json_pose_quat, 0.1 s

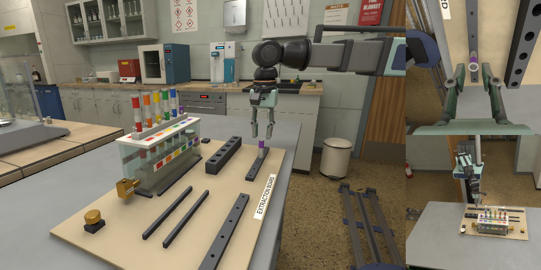R 592 240 975, 0 0 -100, 100 2 0, 30. Base. Camera 457 888 1193, 44 -84 -32, -89 -45 -3
{"arm": {"position": [0.592, 0.240, 0.975], "rotation": [0.002, -0.701, -0.713, 0.002], "gripper": 0.030}, "base": [0.000, 0.000, 0.000]}

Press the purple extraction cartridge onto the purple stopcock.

{"arm": {"position": [0.592, 0.240, 0.955]}}
